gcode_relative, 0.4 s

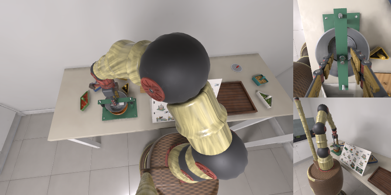R 398 368 167, 0 0 -100, 100 6 0, 45. Camera 39 193 871, 46 -3 -89, -5 -100 0

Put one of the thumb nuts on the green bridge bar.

G91 G1 X2.6 Y-1.3 Z50.9 A0.0 B0.0 C0.5 S44.6
